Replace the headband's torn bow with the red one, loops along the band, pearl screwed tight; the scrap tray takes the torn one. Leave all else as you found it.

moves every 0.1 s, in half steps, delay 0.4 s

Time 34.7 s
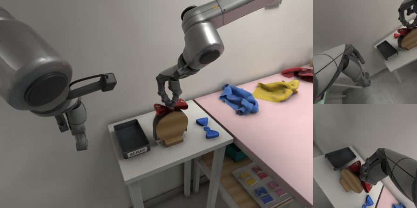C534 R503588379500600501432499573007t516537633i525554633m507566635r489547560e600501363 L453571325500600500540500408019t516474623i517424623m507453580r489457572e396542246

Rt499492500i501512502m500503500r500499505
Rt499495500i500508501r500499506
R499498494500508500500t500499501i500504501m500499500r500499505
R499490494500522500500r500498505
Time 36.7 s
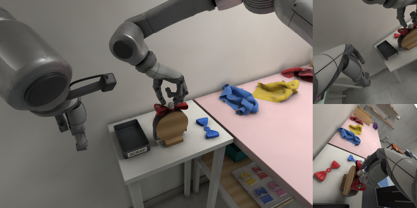C534 R504586379500600501599500489023t515531634i526570636m507570635r489543571e554508358 L453571325500600500540500408019t516474623i517424623m507453580r489457572e396542246

R500502498498616501500
R500502498500616502500
R500506498500600502500t501504500i500496500m500497500
R501510496499572504500t501505500i500494500m500495500
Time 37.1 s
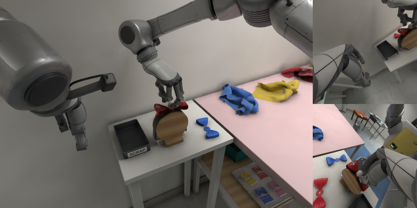C534 R503586379501600501550501413023t515531634i526570636m507570635r489543571e560514364 L453571325500600500540500408019t516474623i517424623m507453580r489457572e396542246

R501512496499542504500t501505500i500494500
R499508498t500499500i500494500m500495500
Rt500499500i500494500m500495500
Ri500494500m500495500
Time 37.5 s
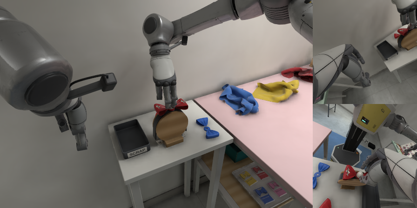C534 R504587379501600501494501400018t516533634i526567636m507568635r489543571e575513368 L453571325500600500540500408019t516474623i517424623m507453580r489457572e396542246

R501502496i499499499m500495500
Ri499500499m500495500
Rm500495500
Rt501506499i499495499m500499499
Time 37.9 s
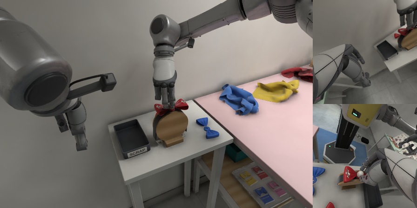C534 R503588379500600501486501401012t515532635i526561636m507561635r489543571e577513369 L453571325500600500540500408019t516474623i517424623m507453580r489457572e396542246

Rt501514496i499491497m500497497r500500498
R499502496500476500500t502520494i498488496m499495496r500500497e467520502
R501502496500434500500t502521493i498488496m499494497
R499502496500402498500t502520493i497487495r500500497
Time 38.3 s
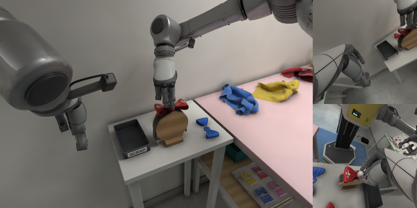C534 R503588379500600501486501401009t516533635i526561636m507556635r489543571e577513369 L453571325500600500540500408019t516474623i517424623m507453580r489457572e396542246

R499502496500390498500t501518494i496485494r500500497e408524482
R499502496502386499500t501516495i496484494r500500497
R499502496502386499500t501515495r500501497
R499502498503386497500t501515495r500501497
